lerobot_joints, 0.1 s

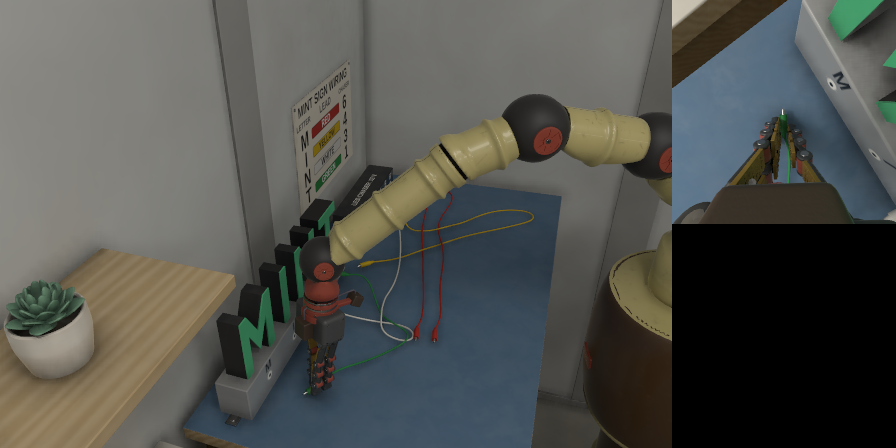R joints -16 46 19 60 4 48 -32, 770 234 33, 8 8 -99, 72 -69 0, 10. Torso joints 259. Base. Camera 571 1057 909, 15 -84 -52, -99 -15 -4
{"j1.pos": -16.4, "j2.pos": 45.7, "j3.pos": 19.5, "j4.pos": 60.5, "j5.pos": 4.0, "j6.pos": 48.5, "j7.pos": -32.1, "grip.pos": 8, "t1.pos": 259.0, "forward.pos": 0.0, "left.pos": 0.0, "turn_left.pos": 0.0}

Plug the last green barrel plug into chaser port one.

{"j1.pos": -14.3, "j2.pos": 41.1, "j3.pos": 20.1, "j4.pos": 64.0, "j5.pos": 3.8, "j6.pos": 49.0, "j7.pos": -31.0, "grip.pos": 0, "t1.pos": 259.1, "forward.pos": 0.2, "left.pos": 0.0, "turn_left.pos": 0.0}
